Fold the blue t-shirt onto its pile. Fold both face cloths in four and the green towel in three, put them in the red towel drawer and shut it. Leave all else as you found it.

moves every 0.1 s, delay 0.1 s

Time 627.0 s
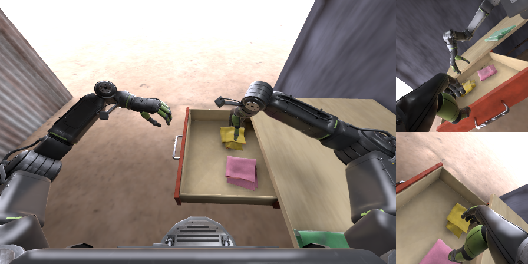C549 R540607347500598481502519598083t515498624i521596626m504596625r487596621l472597606e604570295 L466599348538593503407538503031t515476624i521430625m504430625r488430621l472428610e393582287 E500549

R504498509502500500500 L529498497505499506500
R505498510502500500500 L531498497505499506500
R505498510 L531498497505499506500
R505499510502500500500 L531498497505499506500
R504499510 L530499498505499506500e513494513
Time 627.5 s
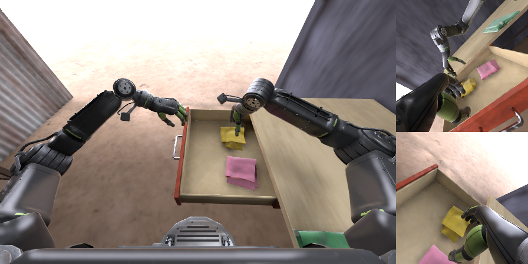C549 R542607353500599484502516599083t515498624i521596626m504596625r487596621l472597606e604570295 L480599348527596511404527505031t515476624i521430625m504430625r488430621l472428610e399581292 E500549

R504499510502500500500 L529501497505500506500e514494513
R504498510 L529503497506500505500e515497512
R505499510502500500500 L528507497508499505500
R504499510503500500500 L527510496509498505500
R504499510 L526514496510498504500
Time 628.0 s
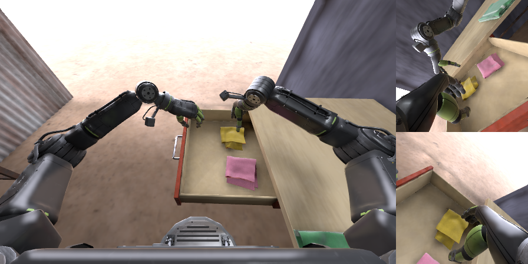C549 R545607359500599487502513599083t515498624i521596626m504596625r487596621l472597606e604570295 L496603347517596523401516506031t515476624i521430625m504430625r488430621l472428610e406579298 E500549

R504499509502500500500 L524516496510498504500
R504498509 L524517496510498504500
R504498509502500500500 L525516496510498504500
R504499510502500500500e500496501 L524516497510498505500
R504499510502500500500 L524517497510498505500
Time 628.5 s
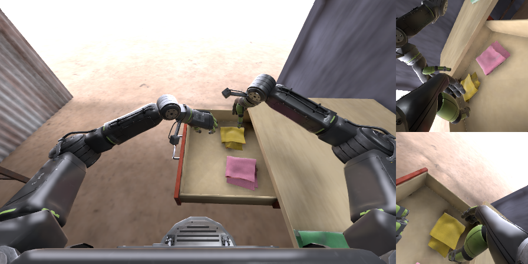C549 R547607365500599490502510599083t515498624i521596626m504596625r487596621l472597606e603569295 L509613347507591541400506504031t515476624i521430625m504430625r488430621l472428610e415583301 E500549

R504499510502500500500 L522518497510498504500
R504500509503500500500 L520520496510498504500
R504500509503500500500 L516522496509499503500
R504501510503500500500 L512523496509500501500
R503502510503500500500 L508525496509500500500
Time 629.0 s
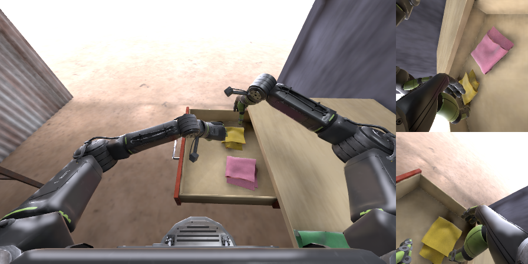C549 R549608371500600494502506600083t515498624i521596626m504596625r487596621l472597606e602570296 L519624347500583557400499502031t515476624i521430625m504430625r488430621l472428610e423591301 E500549

R503502509503500500500 L506527495508500500500
R502501508503500500500 L504525496507500500500
R502501507503500500500 L504521497506500499500
R501501505 L503515497504500499500
R501501504501500499500 L501511497503500500500
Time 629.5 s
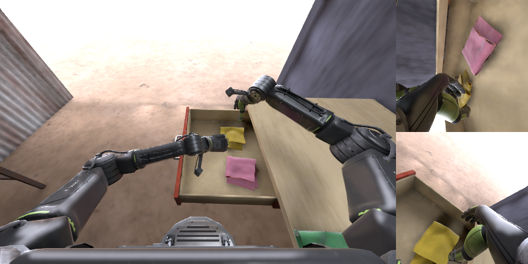C549 R551609376500600499502501600083t515498624i521596626m504596625r487596621l472597606e602571296 L522637346501575566400500502031t515476624i521430625m504430625r488430621l472428610e426601295 E500549

L500505498
R499499500501500500500
hold
hold
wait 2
R499498499
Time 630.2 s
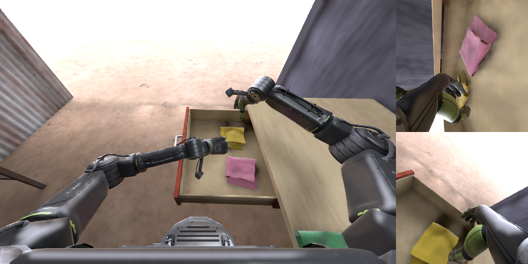C549 R551610377500600500502500600083t515498624i521596626m504596625r487596621l472597606e602571296 L522638345501574567400500502031t515476624i521430625m504430625r488430621l472428610e426602294 E500549

R498498498
hold
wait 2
R499499500t500512500i500490500m500488500r500487500l501490503 L498495500499500500500
R499500501l501489503 L496489501497500500500
R499500501499500499500t500512500i500490500m500488500r500487500l500488502 L494483501496500500500
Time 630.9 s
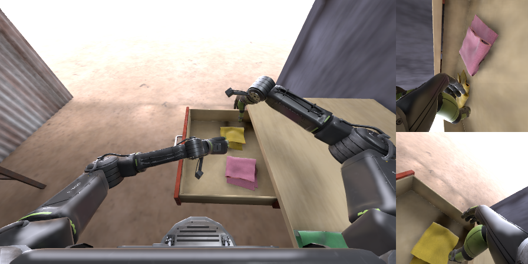C549 R551610377500600500502500600066t515506624i521588626m504587625r487586621l473587610e601571296 L521636346501576565400499502031t515476624i521430625m504430625r488430621l472428610e425600295 E500549

R499501502t500511500i500490500m500489500r500495500l499492499 L493480501494500500500
R499502503499500498500t500504500i500490500m500495500r500495500 L491475503492501500500
R499503503499500498500t500503500i500496500m500495500r500496500l500499499 L489471503491501499500
R499504503499500498500t500503500i500497500l500499500 L487470503491500499500
R500505503498500498500t500505499i500496499l500499500 L485472503491500499500
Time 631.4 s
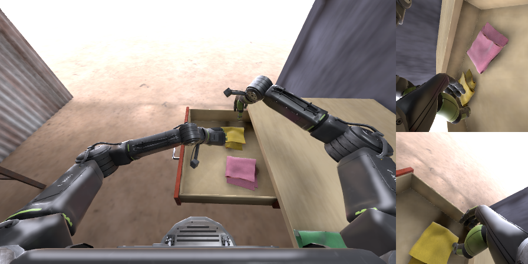C549 R551611378503600497502503600048t515514624i521578626m504577625r487578621l472579609e599571298 L517625346502583555400500502031t515476624i521430625m504430625r488430621l472428610e421590300 E500549

R500507504498500498500t500502500i500499500l500499500 L481475504491501498500
R500509505498500498500 L478477504490502496500
R501511505497500497500i500501500l500501500 L475479505490502495500
R501512505497500497500 L474481504491502495500
R501512505498500497500 L474481504491502495500
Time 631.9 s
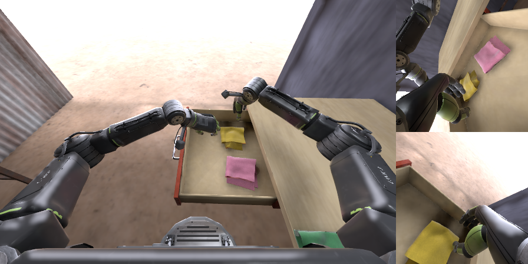C549 R552617381507599492502508600044t515517624i521576626m504576625r487577621l472579609e595572300 L506613348508591540400507504031t515476624i521430625m504430625r488430621l472428610e411582300 E500549

R502512505498500497500 L474481504491502495500
R502512505498500497500 L474481504491502495500
R501512505498500498500 L474482504490501496500
R502512504497500498500 L473484504490501496500e489492496
R502513503498499497500 L473486504491502495500e489492496
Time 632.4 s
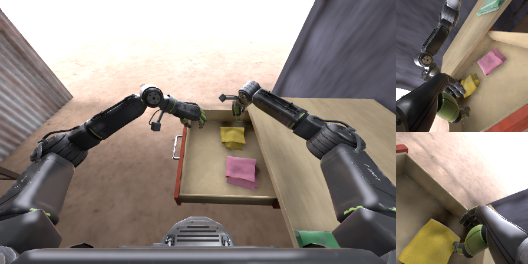C549 R553624384512599487503512599044t515517624i521576625m504576625r487577621l472579609e590574303 L492603350518596523402517505031t515476624i521430625m504430625r488430621l472428610e404578297 E500549

R502514502 L472489505493501495500e490498494
R502514502500500500500 L471492506494501495500e492501494
R503514501 L470495506494501495500
R503515500 L469497506494500495500
R503515500 L469498506494500495500
